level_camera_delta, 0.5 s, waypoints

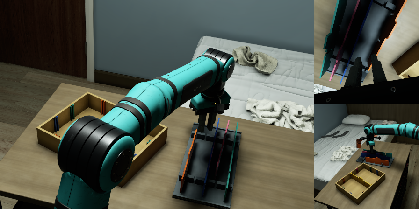R 209 890 1120, -1 100 0, -92 -1 -38, 20. Camera 1020, 4 59 81, 100 -7 0

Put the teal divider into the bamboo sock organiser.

R595510488500571499500
